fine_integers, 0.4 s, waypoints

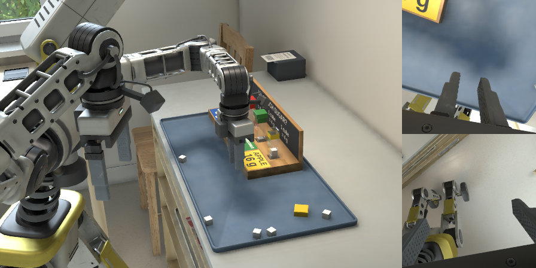R 261 -292 1177, 0 0 -100, 0 -100 0, 110. L 404 140 959, 0 0 -100, 49 -87 0, 25. Base. Camera 548 -1032 1624, -17 88 -45, 99 16 -6
26055,-29212,117737,31413,2,-3,11000,40396,13966,95906,-30346,-7968,-31,2511,0,0,0

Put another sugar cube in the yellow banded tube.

26042,-29218,117740,31420,2,2,11000,35704,4166,92166,-30092,-9059,-20,2511,10,7,-1
